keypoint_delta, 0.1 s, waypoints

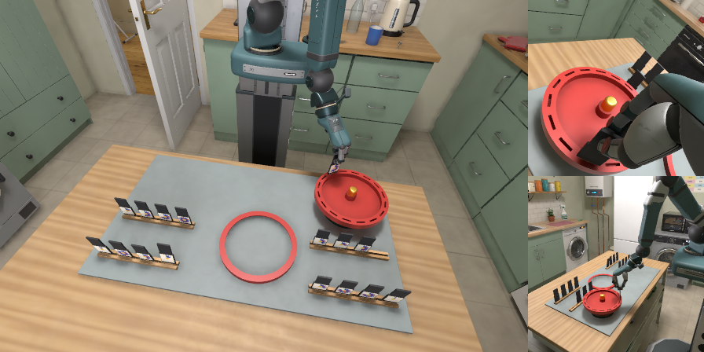R 252 521 592, 19 98 5, 26 0 -96, 0, tips 16 37 124, 21 51 126, 4 54 125. Base. Camera 1479, 3 72 69, 100 -5 0

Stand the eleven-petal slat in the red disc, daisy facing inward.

R501499498483503496486503497t501509498i500494498m500496498 B500500500
